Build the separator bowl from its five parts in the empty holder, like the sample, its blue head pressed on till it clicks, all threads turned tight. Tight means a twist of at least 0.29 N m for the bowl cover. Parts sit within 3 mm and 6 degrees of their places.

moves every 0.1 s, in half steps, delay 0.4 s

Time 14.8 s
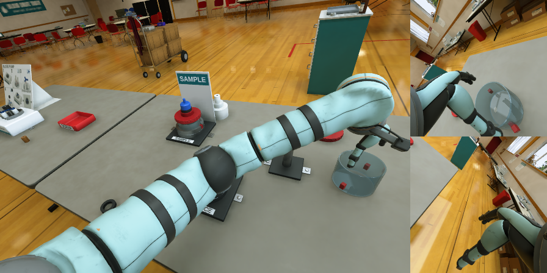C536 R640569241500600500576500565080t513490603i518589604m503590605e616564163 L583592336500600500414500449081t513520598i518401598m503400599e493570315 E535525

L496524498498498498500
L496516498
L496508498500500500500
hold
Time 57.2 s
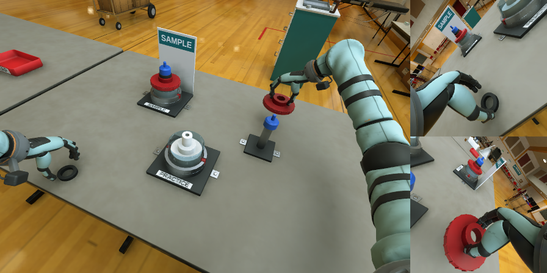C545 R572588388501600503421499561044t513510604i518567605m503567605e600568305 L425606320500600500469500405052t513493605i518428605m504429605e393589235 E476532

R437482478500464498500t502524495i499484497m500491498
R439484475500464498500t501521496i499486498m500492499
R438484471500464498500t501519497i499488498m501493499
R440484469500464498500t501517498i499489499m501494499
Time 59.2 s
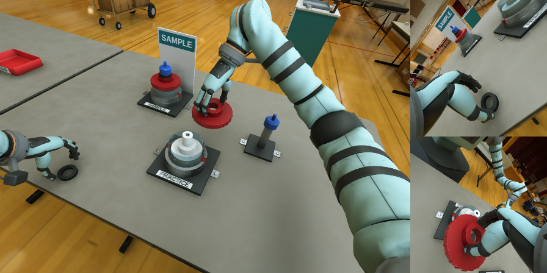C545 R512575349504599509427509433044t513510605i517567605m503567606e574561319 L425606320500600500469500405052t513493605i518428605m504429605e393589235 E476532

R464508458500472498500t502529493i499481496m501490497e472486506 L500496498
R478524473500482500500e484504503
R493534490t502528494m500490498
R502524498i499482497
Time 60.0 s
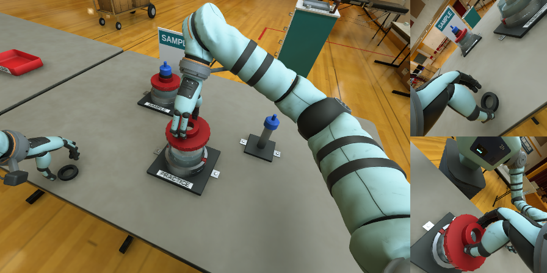C545 R499579333505599511457512410044t513510605i517567605m503567605e565556321 L425606320500600500469500405052t513493605i518428605m504429605e394589235 E476532

Rt501520497m501493499
R500500498t501519497i499488498
R500504498m500493498
R500506496502500502500t501522496i499486498m500492498
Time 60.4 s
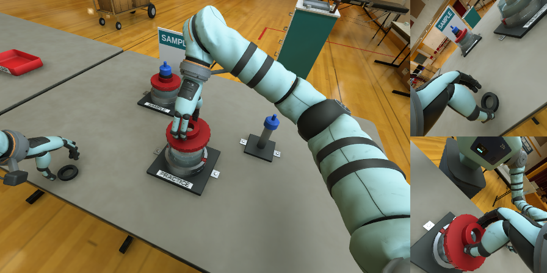C545 R499579334505599511457512411044t513510605i518567605m504567606e566557321 L425606320500600500469500405052t513493605i518428605m504429605e393589235 E476532

R500504496t501524495i499484497m500491498
R500502498t502526495
R502502500
R502502502498500500500
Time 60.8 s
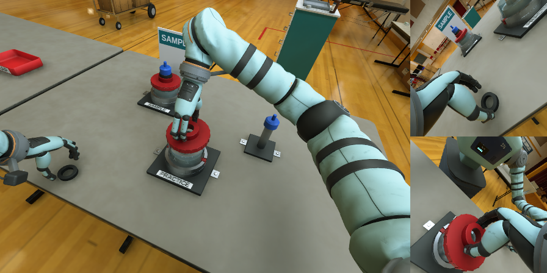C545 R499580334505599511457512411044t513510605i518567605m504567606e565557321 L425606320500600500469500405052t513493605i518428605m504429605e393589235 E476532

R502502500494500502500
R502504500490500507500
R504506502486500509500t502524495
R502508502486500507500
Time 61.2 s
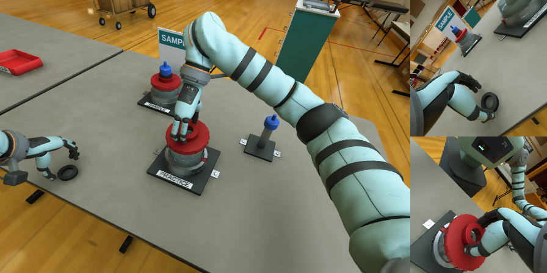C545 R499581334504599511457512411044t513510605i518567605m503567606e566559321 L425606320500600500469500405052t513493605i518428605m504429605e393589235 E476532

R500508500
R500508498
R500508498
R500508498
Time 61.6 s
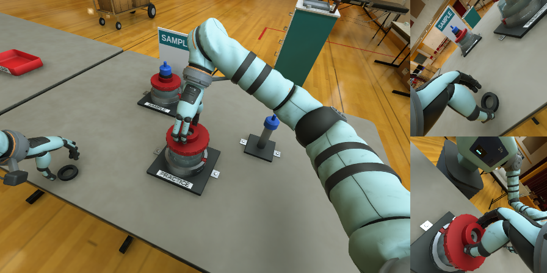C545 R499583334500600503457502410044t513510605i518567605m503567606e566561320 L425606320500600500469500405052t513493605i518428605m504429605e393589235 E476532

R500506498
R502504498t501523495i499485497
R502504496
R500502496
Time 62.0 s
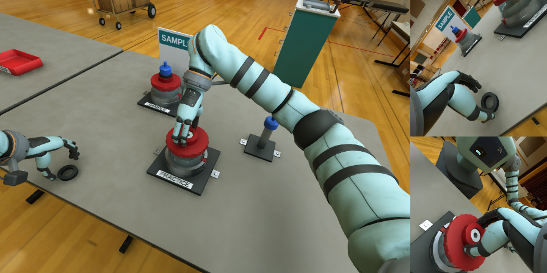C545 R499586334499600501457500410044t513510605i518567605m503567606e566563320 L425606320500600500469500405052t513493605i518428605m504429605e393589235 E476532

hold
Rt501522496i499486498m501492498
Ri499487498
hold
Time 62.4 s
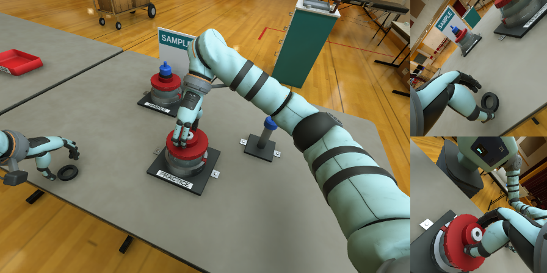C545 R499588334499600501457501410044t513510604i518567605m503567606e566564320 L425606320500600500469500405052t513493605i518428605m504429605e393589234 E476532

R502496498m501493499
R502498498500508500500t501516498i499490499m500495499
R500498498500544500500t500505500i500497500m500498500
R500498498500584500500t500501500i500499500m500499500
R502498498500602500500i500499500e563538472
R502498498500606502500t501509499i499496499m500497499
R500498498502608502500t502518498i499490499m500494499
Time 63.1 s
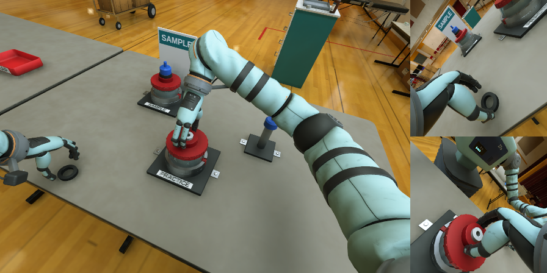C545 R499588334499600501450500413045t513510604i518567605m504567606e566564320 L425606320500600500469500405052t513493605i518428605m504429605e394589235 E476532

R500498500502608500500t503528495i499483497m500490498e549500479
R500498500500606502500t503532492i499479496m500488497
R498498500500606502500t503529493i499481496
R498498500500606500500t502526494i499482496m500489497e496472508
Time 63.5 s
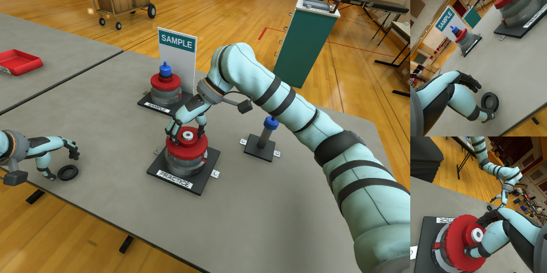C545 R499588334500600501404501471046t512509604i518567605m504568606e579571315 L425606320500600500469500405052t513493605i518428605m504429605e393589235 E476532

R500498500500606500500t502523496i499485498m500490498
R500498500500608502500t501519497i499488498m501492498
R500498498500606502500t501515498i499491499m501494499
R500498498500606500500t501511499i499493499m501495499
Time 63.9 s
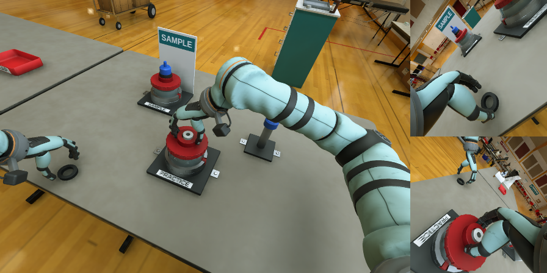C545 R498588335501600501408501540043t513511604i518567605m503567605e588567313 L425606320500600500469500405052t513493605i518428605m504429605e393589235 E476532

R502498498500602498500t501510499i499494499m500495499
R500498498502582498500t501513499i499491499m500494499
R500498498500562500500t501519497i499487498m500492498e446428509
R502498496498552500500t502524495i499484497m500490498e448402497
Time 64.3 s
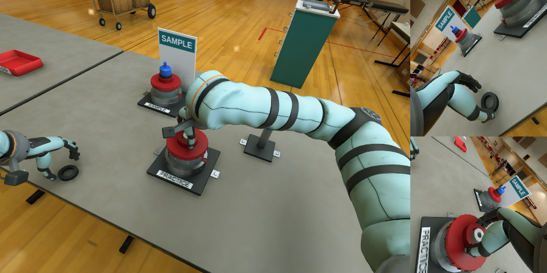C545 R498588335501600500466501594044t512511605i518567605m504568605e580558318 L425606320500600500469500405052t513493605i518428605m504429605e394590235 E476532

R500500494498550498500e431360480
R500500494498556498500e399326450
R504500496500562500500t502522496i499485498e380342429
R504498498500566500500t501519496i499486498e380392427
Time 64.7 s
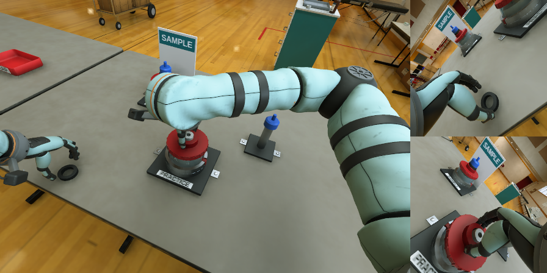C545 R498588335501600499532500595044t512510604i518567605m503568605e566541321 L425606320500600500469500405052t513493605i518428605m504429605e394589235 E476532

R504498498500564500500t500510499i499493500m500495500e390438436
R504498498500558500500t499500500i500501500m500501500e405470449
R502496498500538500500t499500500e436488468
R500496498502508500500t499500500i500502500m500502500
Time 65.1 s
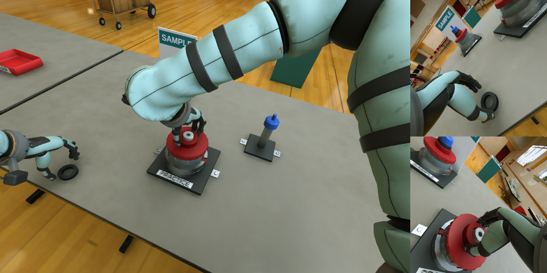C545 R499588335501600499569500572044t514512604i518568605m503568605e547507311 L425606320500600500469500405052t513493605i518428605m504429605e394590235 E476532

R502496496502470500500t500499500i500502500m500502500
R504496494502430502500t500498500i500503500m500503500
R504496494500406502500t500495500i500504500m500504500
R504496496500400502500m500502500e604512534
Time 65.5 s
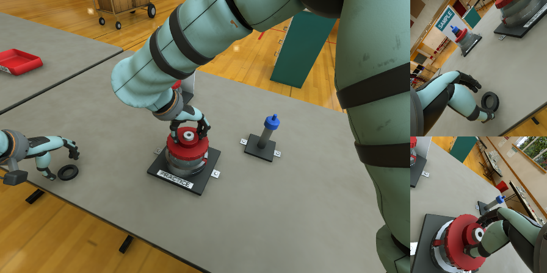C545 R499588335501600498590500544047t513509604i518569605m503570605e529497298 L425606320500600500469500405052t513493605i518428605m504429605e394590235 E476532

R502498498500398502500t500498500i499501500e627538547
R502498500500398502500e635556545
R502496500500400502500
R502496500500400502500
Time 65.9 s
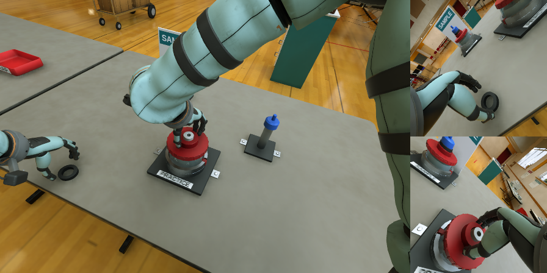C545 R499588335501600499554500584054t513506604i518573605m503573605e538494299 L425606320500600500469500405052t513493605i518428605m504429605e394590235 E476532

R502498500500400502500
R502498500500398502500
R502498500500402502500e560532491
R502498500500410502500
